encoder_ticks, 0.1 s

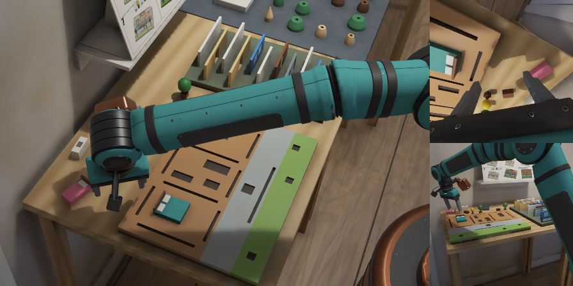R joints -9 26 80 -17 72 84, 914 75 827, 9 -27 -96, 94 34 -1, 78. Camera 702 811 1830, 2 -66 -75, -99 -9 5
1944,2342,2961,1855,2863,3007,78

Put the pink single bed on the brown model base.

1940,2366,2941,1773,2768,2851,78
